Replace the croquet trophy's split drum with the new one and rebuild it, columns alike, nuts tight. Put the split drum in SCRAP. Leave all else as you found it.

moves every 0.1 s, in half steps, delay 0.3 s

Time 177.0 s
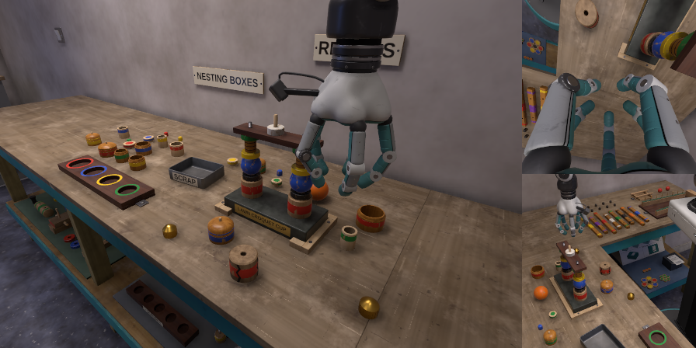C527 R528545347500600500592500538049t500467646i531490647m519526646r481526646l469490647e453418320

R525562447498408499500
R523574451501412498500
R520580459501420498500
R511572474499436497500
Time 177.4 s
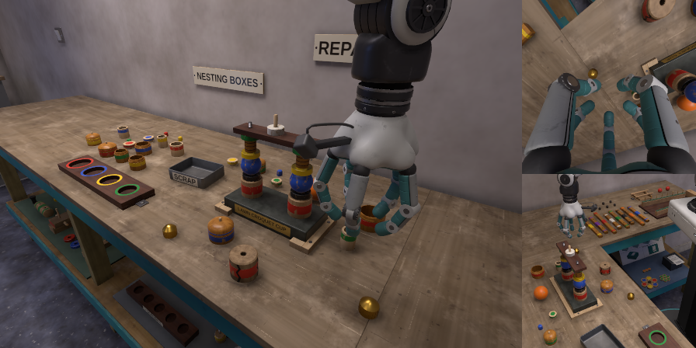C527 R534555336500600501547500588049t500467646i531490647m519526646r481526646l469490647e461424317

R505556489499454497500
R499538497501470498500
R498522499500482500500
R498510499500492500500
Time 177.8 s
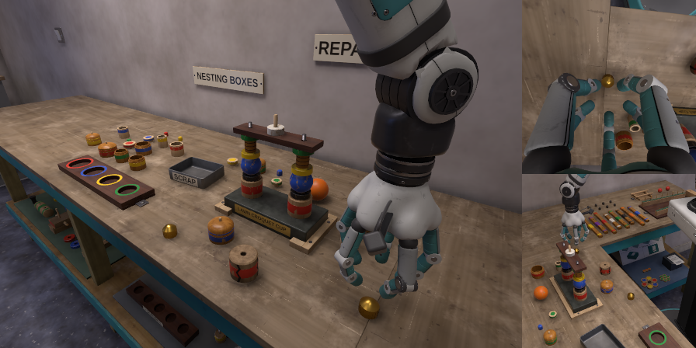C527 R539572327500600501490499599049t500467646i531490647m519526646r481526646l469490647e471434315

R498502499500496500500
R498500499
hold
hold
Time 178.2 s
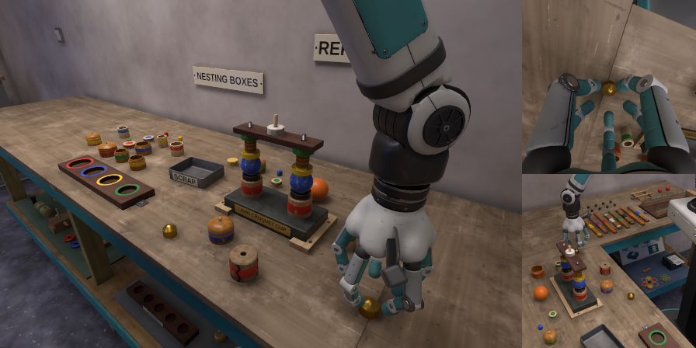C527 R539578327500600501474499597049t500467646i531490647m519526646r481526646l469490647e474438315

hold
hold
hold
R496498500
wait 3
R500516500t500503500i497501500m498498500r502498500l503501500
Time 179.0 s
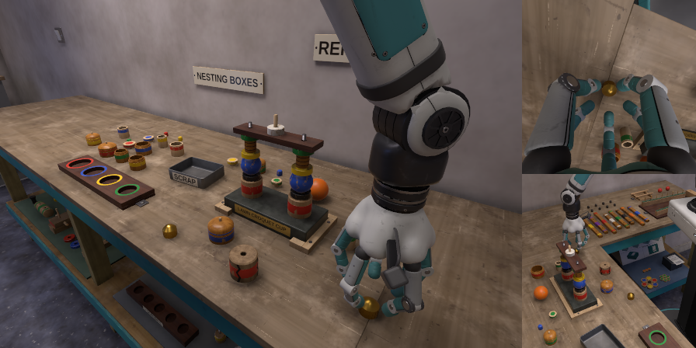C527 R539578327500600501474499596049t500467646i531490647m519526646r481526646l469490647e474438315

R498534499499500497500t500505500i495501500m497496500r503496500l505502500
R497540501
R497534501t500505500i495502500m497496500r503496500l505502500
R498520499t500504500i495502500m497496500r503496500l505502500
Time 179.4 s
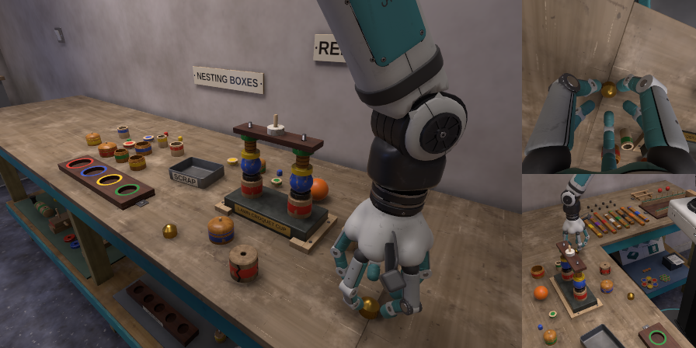C527 R539581327500600501474499596047t500468646i530490647m518525646r481525647l470490647e475439315

Rt500504500i495502500m497496500r503496500l505502500
R498498499t500504500i495502500m497496500r503496500l505502500
Rt500504500i495502500m497496500r503496500l505502500
Rt500504500i495502500m497496500r503496500l505502500
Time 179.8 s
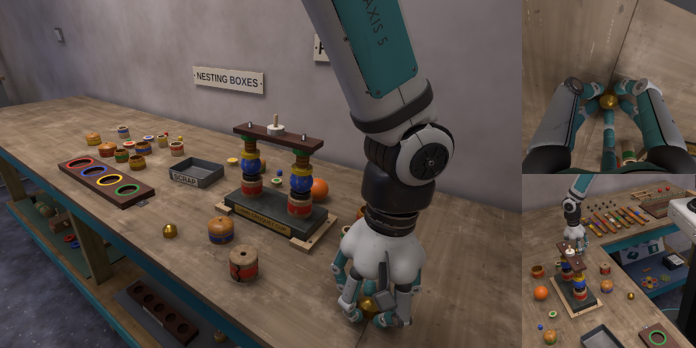C527 R539587327500600500474500596035t500474646i524492647m515521647r485521647l476492647e477443316

Rt500505500i495502500m497496500r503496500l506502500
Rt500503500i499500499m497496500r503496500l501500499
Rt500503499i494501497m497496498r503496498l506501497
Rt500508495i486504492m492489492r508489492l514504492
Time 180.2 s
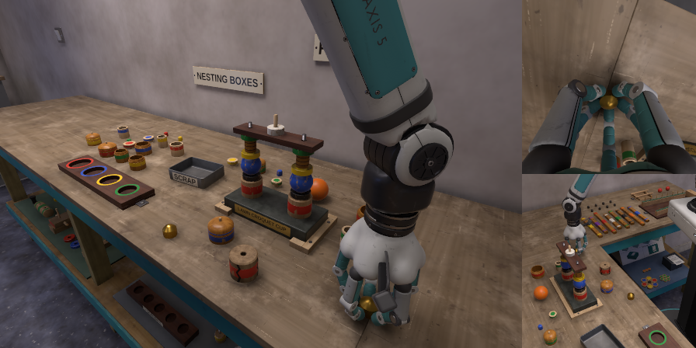C527 R539587327501600500474500596025t500479647i520494647m512517647r488516647l480494647e477443316

Rt500514491i478507487m488483487r512483487l522507487
Rt500516491i477507486m487482486r513482486l524508485
Rm488482487r513483487
R498494499
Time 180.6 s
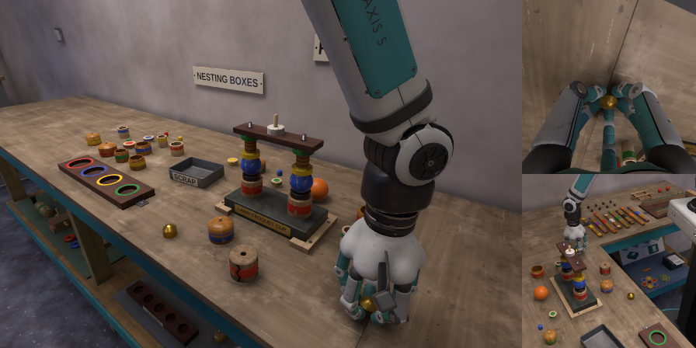C527 R539587327501600500474500596022t500480646i519494647m510515646r489514646l482494647e477443316

R498478499500496500500
R497458501500490500500
R496424505500476500500
R492396514500458500500
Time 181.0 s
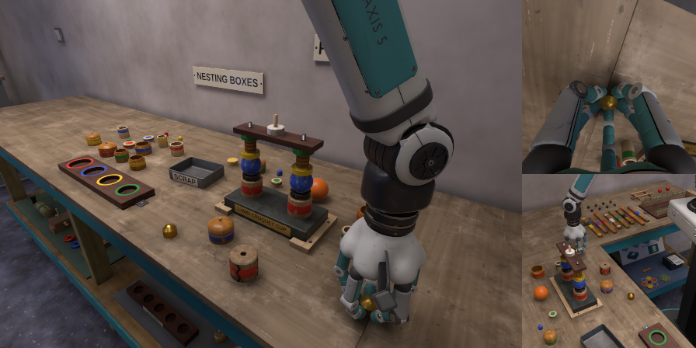C527 R539587327501600500473500596021t500480646i518495646m510515646r489514646l482494647e477443316

R487382531500442500500
R478386547499432502500
R472394564499422502500
R469404578500412500500
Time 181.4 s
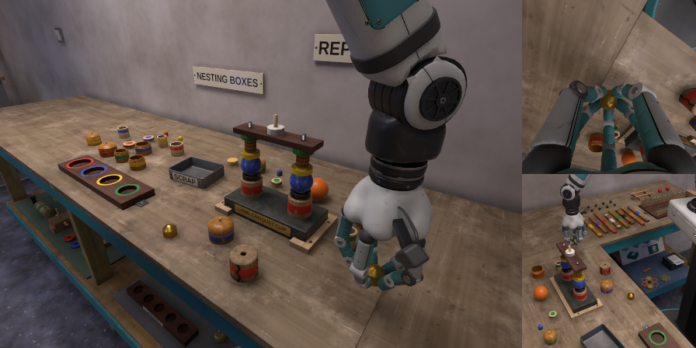C527 R538569330501600500451500587021t500480646i518495646m510515646r489514646l482494647e471433316

R467416588500408500500
R462426595500410500500i478505487m489482487l522509486
R459434600500416500500
R459440600500426500500
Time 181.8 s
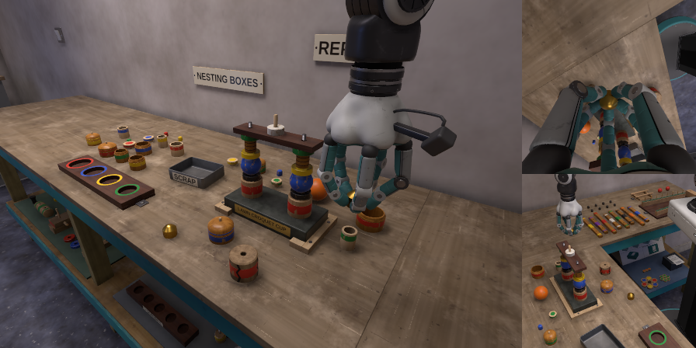C527 R532547345501600500410501543021t500480646i518495646m510515646r489514646l482494647e457421319

R463454591502442501500
R469468578502456501500
R476482561502470501500
R483494545500480500500
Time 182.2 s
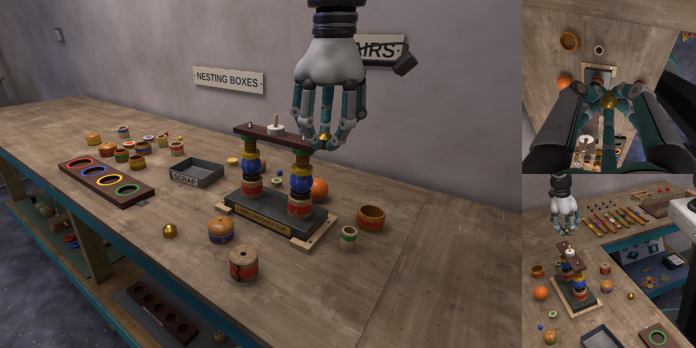C527 R523533366501600500401501485021t500480646i518494646m510514646r489514646l482495647e448416326

R489504526500488500500
R493510510502492501500
R497508501
hold
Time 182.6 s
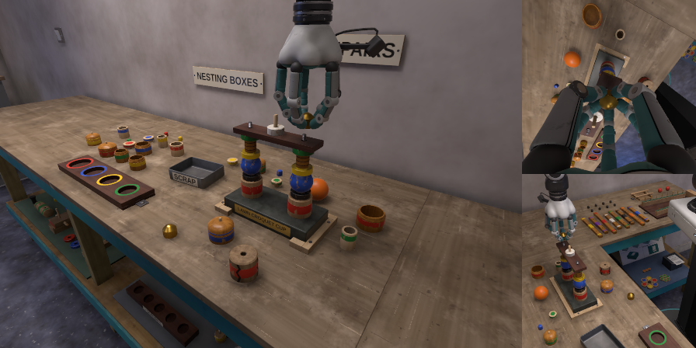C527 R519531379501600500407501464021t500480646i518494646m510514646r489514646l482495647e445416330

hold
hold
hold
hold
R500498496
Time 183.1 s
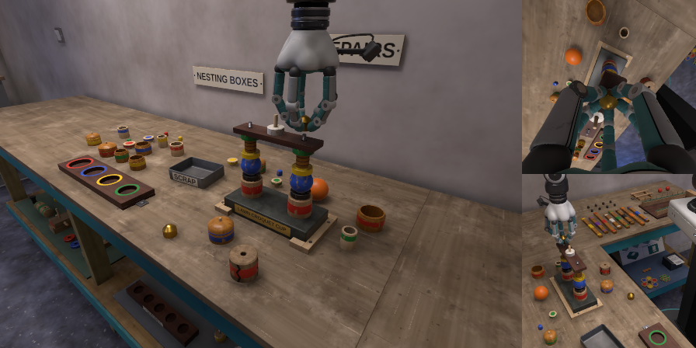C527 R518532380500600501408501462021t500480646i518494646m510514646r489514646l482495647e445416331

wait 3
R500506496
R502514496
R501518498
R499514497500506500500
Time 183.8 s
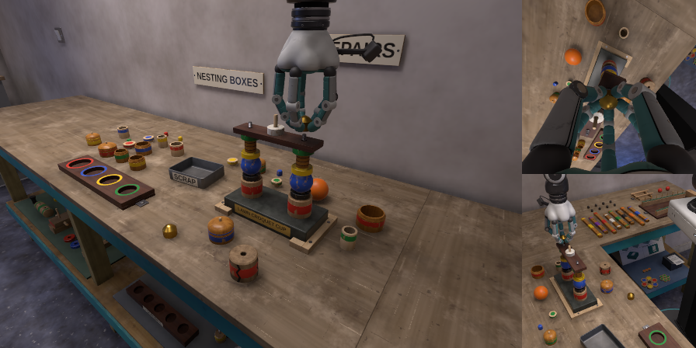C527 R518532380500600501407501462021t500480646i518494646m510514646r489514646l482495647e445416331

R499508497500542500500
R499502497500580500500l523508485
R499500497500598500500
R498500499500602500500
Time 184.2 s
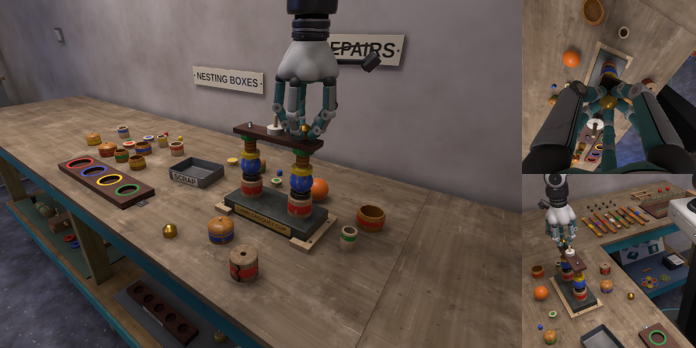C527 R518536380500600500405500467021t500481646i518494646m510514646r489514646l482495647e447417332

R499500497500602500500
R499500497500600500500
R499500497500602500500
R501500498500604500500
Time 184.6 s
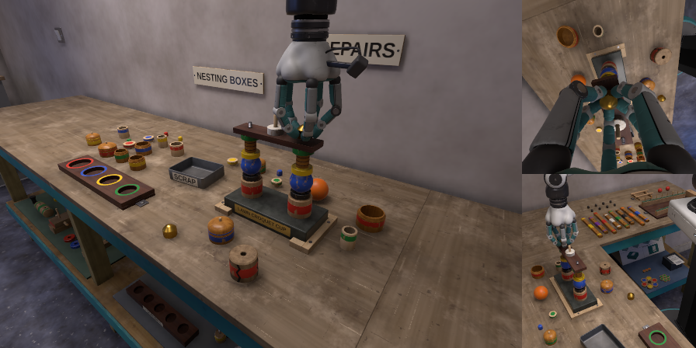C527 R518536380501600500408501538021t500480646i518494646m511514646r490514646l482495646e447418332

R501500498500606500500
R501500498500606500500
R501500498500606500500l523507486
R501500498500606500500
